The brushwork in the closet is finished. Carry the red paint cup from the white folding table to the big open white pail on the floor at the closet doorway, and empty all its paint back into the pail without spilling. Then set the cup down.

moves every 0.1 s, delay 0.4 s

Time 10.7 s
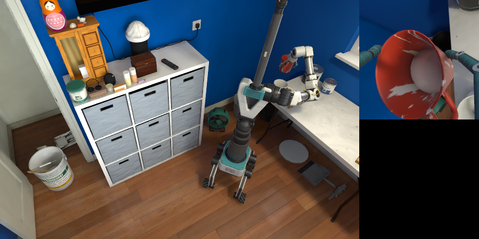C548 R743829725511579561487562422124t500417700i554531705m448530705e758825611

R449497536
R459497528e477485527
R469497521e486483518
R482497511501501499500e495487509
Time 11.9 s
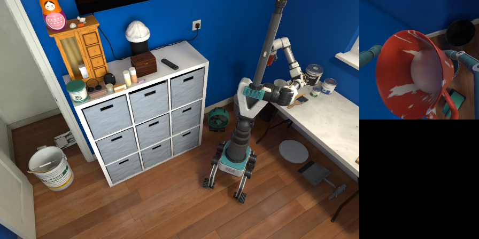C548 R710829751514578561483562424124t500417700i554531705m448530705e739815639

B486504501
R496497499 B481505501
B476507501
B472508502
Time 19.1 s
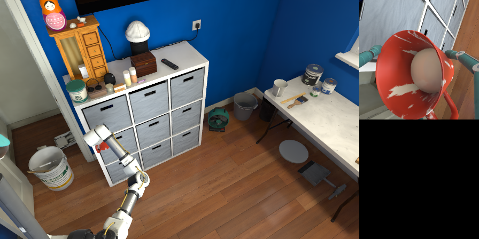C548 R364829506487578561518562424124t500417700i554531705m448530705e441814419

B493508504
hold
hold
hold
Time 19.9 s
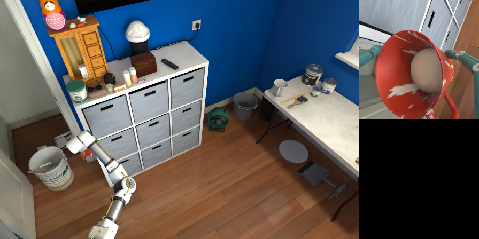C548 R346829496484578560520562424124t500417700i554531705m448530705e423815410

hold
hold
hold
B503502501
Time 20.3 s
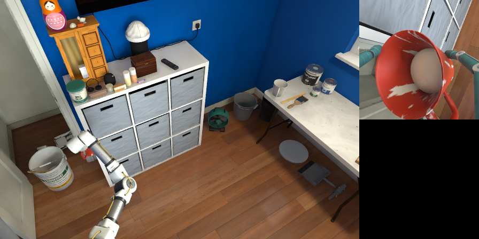C548 R346829496484578560520562424124t500417700i554531705m448530705e423814410

B508508504
B516516508
B524525511
B530532515
B536538518
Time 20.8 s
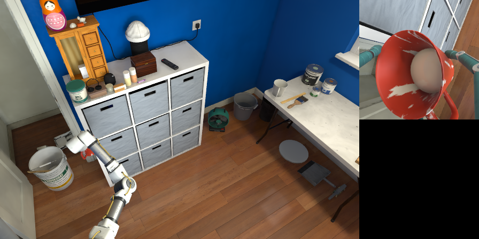C548 R346828496484578560520562424124t500417700i554531705m448530705e423814411

B540542520
B544545521
B546547522
B547548523
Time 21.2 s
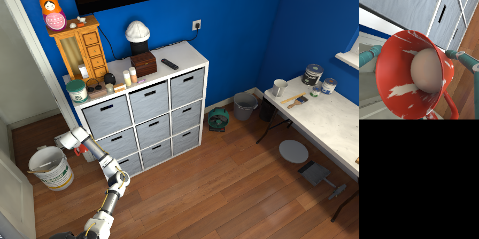C548 R330829505482578559523562425124t500417700i554531705m448530705e408814422

B547547523
B545546523
B542543521
B538539519
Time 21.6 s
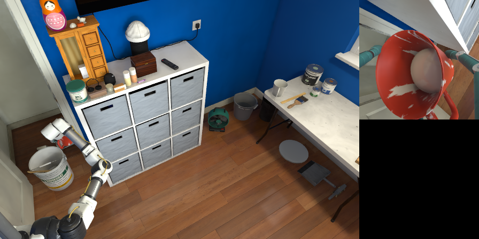C548 R296829520479578558528562427124t500417700i554531705m448530705e380814442

B533534516
B527528513
B520520510
B512513507
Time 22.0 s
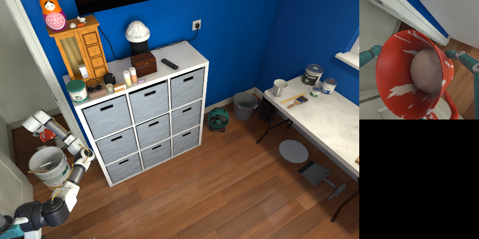C548 R260829533475579557533562429124t500417700i554531705m448530705e350814461

B505505503
hold
hold
hold
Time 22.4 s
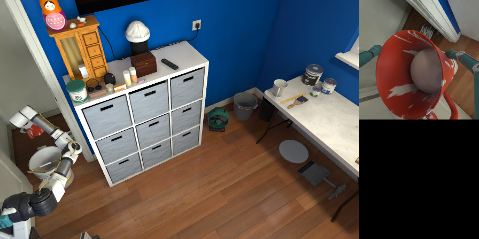C548 R237829541473579556536562430124t500417700i554531705m448530705e332814472

hold
hold
hold
hold
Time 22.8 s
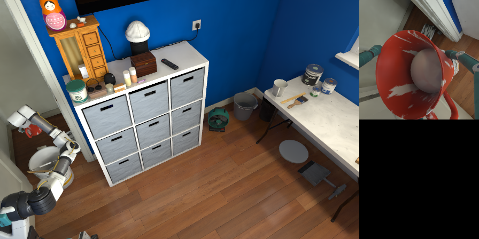C548 R235828541472578556536562430124t500417700i554531705m448530705e330814473

hold
hold
hold
R499501498
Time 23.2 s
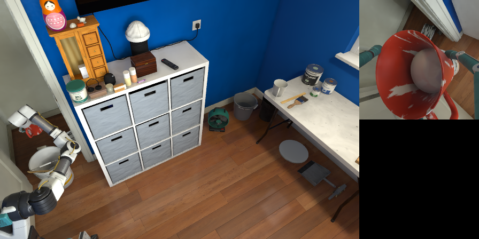C548 R235829541472578555536562430124t500417700i554531705m448530705e329814473

R499507499e504504504
R500514499e505509506
R500521500499500500500e506515509
R500526500e506521510
R499531499e505526511
R499533498e505529511
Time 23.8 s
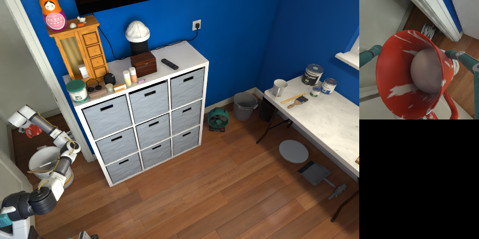C548 R235830541472578556536562430124t500417700i554531705m448530705e329815473

R499530498e504529511
R500526498e503528511
R499523498e501527512
R500525499499500499500e501528512
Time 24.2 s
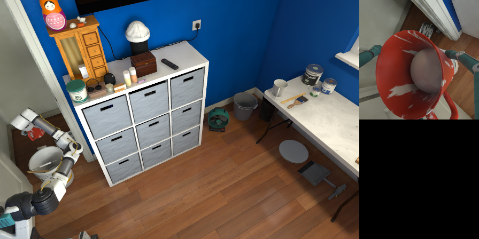C548 R235839541472579555536561430124t500417700i554531705m448530705e331821477

R500524499e501528513
R500526499e501530513
R499525498e502531513
R499525498e501531513
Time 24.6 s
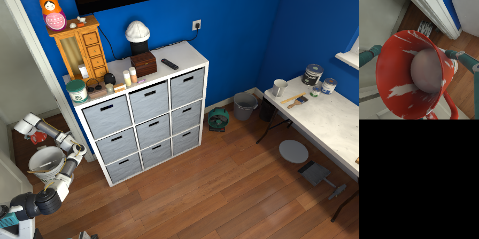C548 R235849541472579555536561430124t500417700i554531705m448530705e333831480

R499525498e502531513
R500525498e502531513
R500524498e501531513
R500524498e501531513
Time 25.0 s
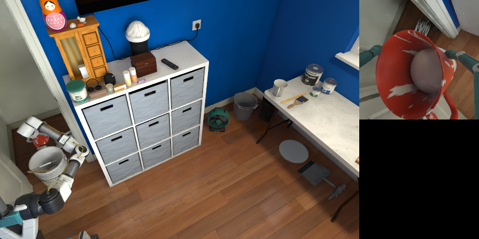C548 R235859542473580554536561429124t500417700i554531705m448530705e333840484

R499522498e501530513
R499522498e501529513
R499521499e501528513
R500521498e501528513
